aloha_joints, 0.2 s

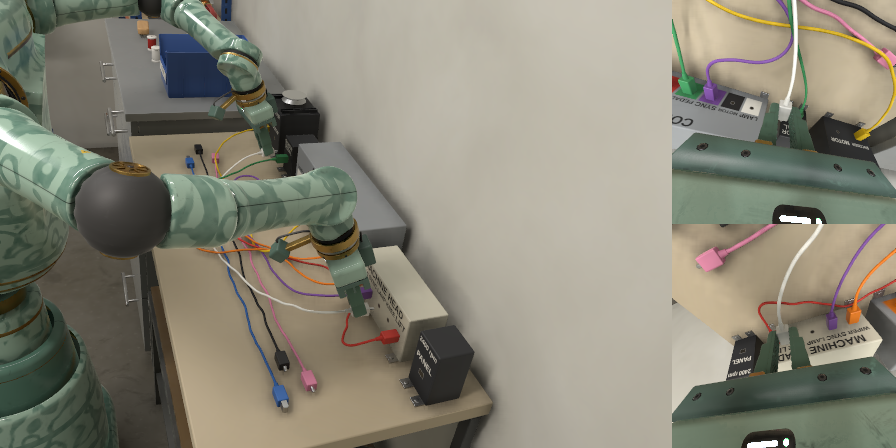R joints 111 64 -117 95 -118 68 -157, 567 -408 93, 36 -4 -93, 11 99 0, 16. L joints 102 27 -103 96 -132 88 -126, 563 118 96, 32 4 -95, -12 99 0, 16. Torso joints 309. Base. Camera 211 -1048 705, 36 76 -54, 93 -35 12
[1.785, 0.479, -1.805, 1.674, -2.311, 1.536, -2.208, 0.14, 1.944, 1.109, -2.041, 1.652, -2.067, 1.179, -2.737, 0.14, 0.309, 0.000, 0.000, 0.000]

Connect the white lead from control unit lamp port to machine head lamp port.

[1.754, 0.449, -1.802, 1.596, -2.287, 1.470, -2.315, 0.00, 1.906, 1.077, -2.028, 1.577, -1.993, 1.121, -2.869, 0.00, 0.306, 0.000, 0.000, 0.000]
